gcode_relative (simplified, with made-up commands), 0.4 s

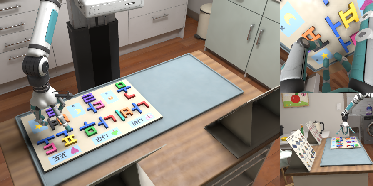R 580 -422 886, 1 1 -100, 12 -99 -1, 46, tips 0 -32 147, 109 -36 132, 18 25 147, -18 25 146, -112 -36 130. Base. Camera 1456 -470 1698, -68 35 -65, 45 89 1

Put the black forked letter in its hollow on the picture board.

G91 G1 X0.2 Y0.3 Z60.9 A0.0 B0.0 C0.0 S60.6
M100 (thumb) 0.0 -1.9 0.0
M100 (index) 1.7 -0.4 -2.1
M100 (middle) 1.7 1.9 0.0
M100 (ring) -1.2 2.3 0.0
